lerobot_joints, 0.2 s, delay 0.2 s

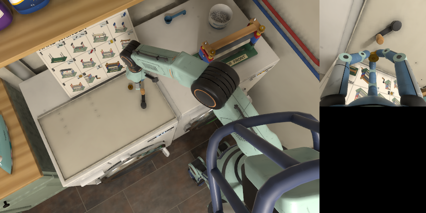R joints -21 39 78 -3 55 -68, 546 214 102, 1 0 -100, -2 100 0, 19, tips 0 -16 145, 16 9 146, -16 9 146. Torso joints 287. Base. Camera 125 349 1125, 25 -15 -96, -51 -86 0
{"j1.pos": -21.1, "j2.pos": 39.5, "j3.pos": 77.9, "j4.pos": -3.1, "j5.pos": 55.4, "j6.pos": -68.2, "grip.pos": 13, "thumb_x.pos": 0.0, "thumb_y.pos": -16.0, "thumb_z.pos": 145.1, "index_x.pos": 16.3, "index_y.pos": 8.7, "index_z.pos": 145.8, "middle_x.pos": -16.1, "middle_y.pos": 8.6, "middle_z.pos": 145.6, "t1.pos": 286.5, "forward.pos": 0.0, "left.pos": 0.0, "turn_left.pos": 0.0}

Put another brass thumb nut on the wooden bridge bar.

{"j1.pos": -12.5, "j2.pos": 31.6, "j3.pos": 85.4, "j4.pos": -2.2, "j5.pos": 55.9, "j6.pos": -85.3, "grip.pos": 3, "thumb_x.pos": 0.0, "thumb_y.pos": -6.2, "thumb_z.pos": 140.4, "index_x.pos": 0.8, "index_y.pos": 0.5, "index_z.pos": 137.6, "middle_x.pos": -1.0, "middle_y.pos": 1.4, "middle_z.pos": 137.7, "t1.pos": 286.5, "forward.pos": 0.1, "left.pos": 0.0, "turn_left.pos": 0.0}
